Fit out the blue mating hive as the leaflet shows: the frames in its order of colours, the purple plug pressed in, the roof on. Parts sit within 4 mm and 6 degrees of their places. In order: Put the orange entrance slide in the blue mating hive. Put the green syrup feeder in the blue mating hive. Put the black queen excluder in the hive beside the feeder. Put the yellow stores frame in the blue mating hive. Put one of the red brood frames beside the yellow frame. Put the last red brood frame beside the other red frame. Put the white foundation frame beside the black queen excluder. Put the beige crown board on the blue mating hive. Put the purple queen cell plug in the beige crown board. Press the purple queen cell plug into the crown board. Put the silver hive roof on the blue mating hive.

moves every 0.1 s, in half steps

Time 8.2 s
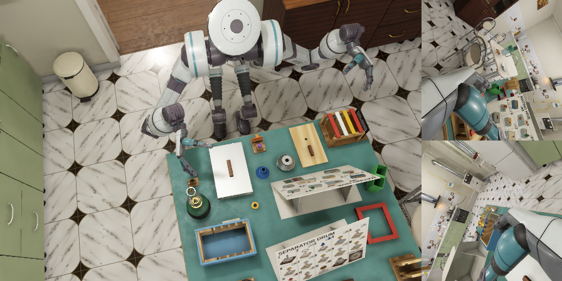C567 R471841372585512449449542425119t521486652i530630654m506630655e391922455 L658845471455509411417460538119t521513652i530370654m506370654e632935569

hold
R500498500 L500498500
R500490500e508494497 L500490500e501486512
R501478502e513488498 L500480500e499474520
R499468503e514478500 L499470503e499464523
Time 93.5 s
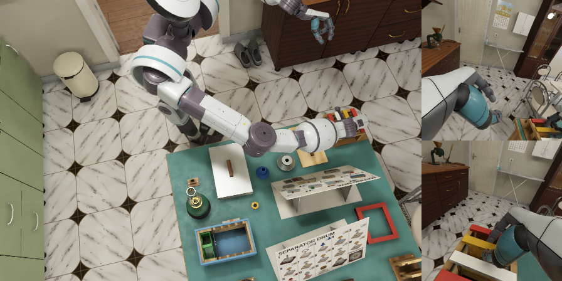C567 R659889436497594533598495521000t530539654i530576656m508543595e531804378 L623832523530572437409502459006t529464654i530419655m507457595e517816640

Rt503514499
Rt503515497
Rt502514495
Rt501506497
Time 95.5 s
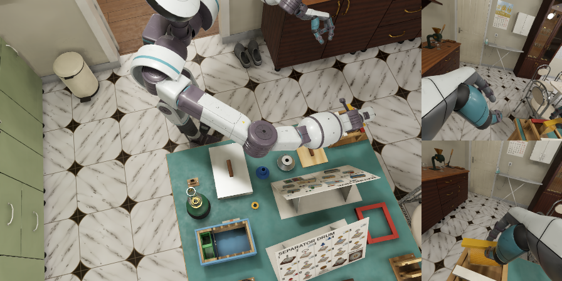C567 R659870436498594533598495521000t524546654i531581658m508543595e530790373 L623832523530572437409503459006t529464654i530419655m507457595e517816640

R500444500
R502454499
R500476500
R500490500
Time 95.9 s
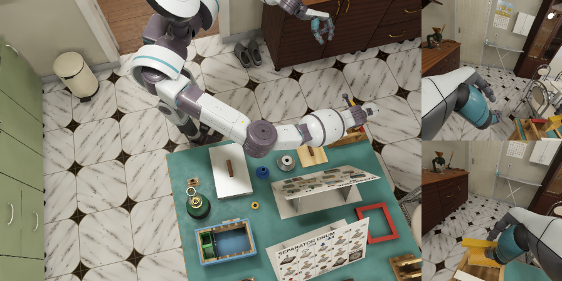C567 R659861436498594533598495521000t525546654i531581658m508543595e530785371 L623832523530572437409502459006t529464654i530419655m507457595e517816640

hold
hold
hold
R497488499
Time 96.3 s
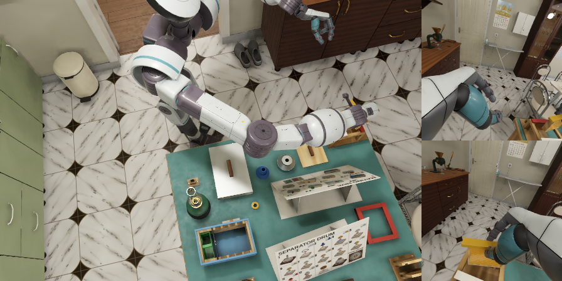C567 R659860436497594533598495521000t525546654i531581658m508543595e530785371 L623832523530572437409502459006t529464654i530419655m507457595e517816640

R495474496
R488456489e488464479
R477444477500502500500e478452467
R463432463e463446450
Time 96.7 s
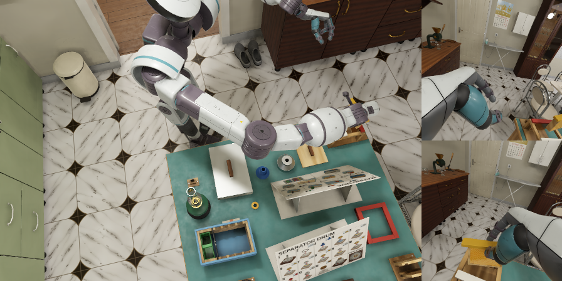C567 R656853434498594533598495520000t525546654i531581658m508543595e527779367 L623832524530572437409502459006t529464654i530419655m507457595e517816640

R450426452502502499500e450446437
R438432441502504499500
R433436434
R431440431501502502500
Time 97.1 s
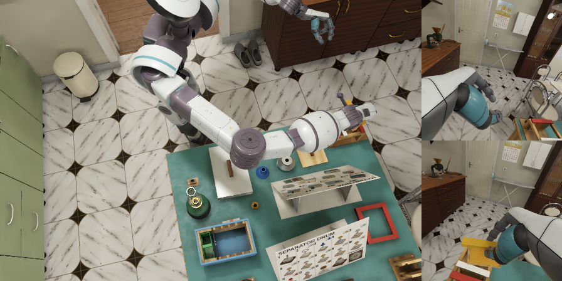C567 R645839422500594533598494518000t525546654i531581658m508543595e515768354 L623832523530572437409502459006t529464654i530419655m507457595e517816640

R428448430501502502500e423470434
R426454427e417472435
R425454425502502499500e414476438
R424462424503502501500e412484441
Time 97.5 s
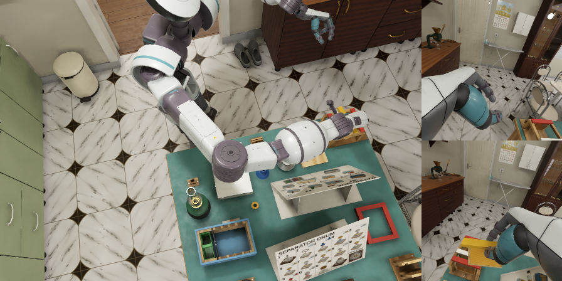C567 R630829408501594534599493516000t525546654i531581658m508543595e498763341 L623832524530572437409502459006t529464654i530419655m507457595e517816640

R423466422501502502500
R423466422501502502500
R423468422501502502500
R422474420501502502500e406500458
